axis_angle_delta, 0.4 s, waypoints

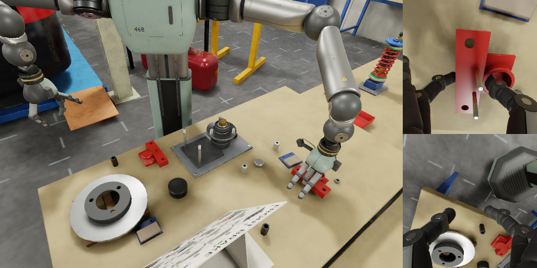R 375 -341 193, 0 -1 -100, -91 42 0, 41, tips 0 -30 145, 23 102 129, 0 29 146, -23 103 129. L 505 563 41, -1 0 -100, -58 81 1, 35, tips 0 28 145, 23 -88 140, 0 -25 146, -23 -89 140. Base. Camera 1016 174 707, -74 0 -67, -1 100 1

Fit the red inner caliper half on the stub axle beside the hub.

right position: 0.0 0.0 0.0; rotation: 0.96 -0.28 -0.02 0.1; gripper: 4.1; thumb: 0.0 0.0 0.0; index: 0.0 0.0 0.0; middle: 0.0 0.0 0.0; ring: 0.0 -0.1 0.0
left position: -1.8 -6.1 4.1; rotation: 0.97 -0.23 -0.03 0.3; gripper: 2.0; thumb: 0.0 -2.1 -0.8; index: 0.0 0.4 0.2; middle: 0.0 3.1 -1.3; ring: 0.0 -0.1 0.0
base: 0.0 0.0 0.0
